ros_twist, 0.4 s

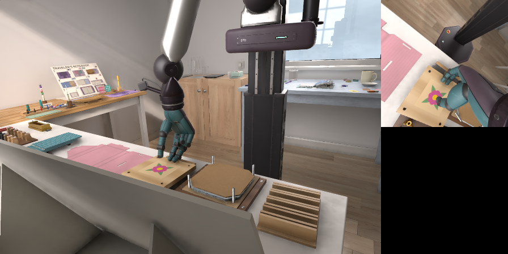R 479 -156 53, 55 -7 -83, -82 11 -56, 40, tips 15 19 125, 24 74 126, 6 75 125, -10 40 66, -21 39 60. Base. Camera 974 199 331, -83 -46 -31, -46 88 -6

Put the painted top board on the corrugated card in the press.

twist: {linear: {x: 0.016, y: 0.000, z: 0.017}, angular: {x: 0.01, y: 0.18, z: 0.00}}
gripper: {position: 0.041}
thumb: {thumb_x: 0.000, thumb_y: 0.000, thumb_z: 0.000}
index: {index_x: 0.000, index_y: 0.000, index_z: 0.000}
middle: {middle_x: 0.000, middle_y: 0.000, middle_z: 0.000}
ring: {ring_x: 0.000, ring_y: 0.000, ring_z: 0.000}
little: {little_x: 0.000, little_y: 0.000, little_z: 0.000}
cmd_vel: {linear: {x: 0.000, y: 0.000}, angular: {z: 0.000}}
